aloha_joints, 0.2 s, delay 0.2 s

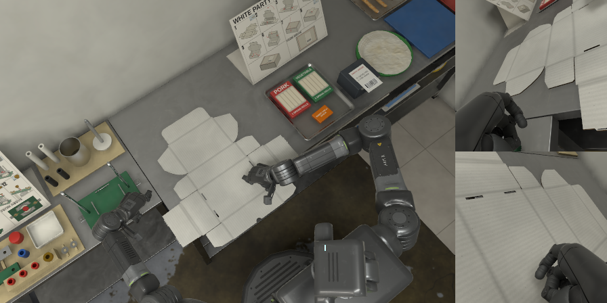R joints 72 40 -95 116 44 -64 58, 409 -81 859, -12 -6 -99, 88 46 -13, 30, tips 16 16 107, 16 78 108, 6 44 74, -10 40 66, -21 39 60. L joints 53 35 -35 49 90 -72 -70, 594 304 860, 6 -13 -99, -47 87 -14, 30, tips 16 -16 107, 16 -78 108, 6 -43 74, -10 -40 66, -22 -39 60. Torso joints 326. Base. Camera 51 235 2261, 36 -20 -91, -58 -81 -5
[0.927, 0.616, -0.607, 0.857, 1.565, -1.250, -1.219, 0.31, 0.016, -0.016, 0.107, 0.016, -0.078, 0.108, 0.006, -0.043, 0.074, -0.010, -0.040, 0.066, -0.022, -0.039, 0.060, 1.256, 0.697, -1.651, 2.020, 0.770, -1.119, 1.017, 0.31, 0.016, 0.016, 0.107, 0.016, 0.078, 0.108, 0.006, 0.044, 0.074, -0.010, 0.040, 0.066, -0.021, 0.039, 0.060, 0.326, 0.000, 0.000, 0.000]

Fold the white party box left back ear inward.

[0.933, 0.611, -0.607, 0.838, 1.565, -1.257, -1.241, 0.31, 0.016, -0.015, 0.108, 0.016, -0.078, 0.107, 0.006, -0.044, 0.074, -0.010, -0.041, 0.066, -0.021, -0.039, 0.060, 1.268, 0.659, -1.675, 2.021, 0.771, -1.114, 1.012, 0.31, 0.016, 0.015, 0.107, 0.016, 0.078, 0.108, 0.006, 0.044, 0.075, -0.010, 0.040, 0.066, -0.021, 0.038, 0.060, 0.326, 0.000, 0.000, 0.000]
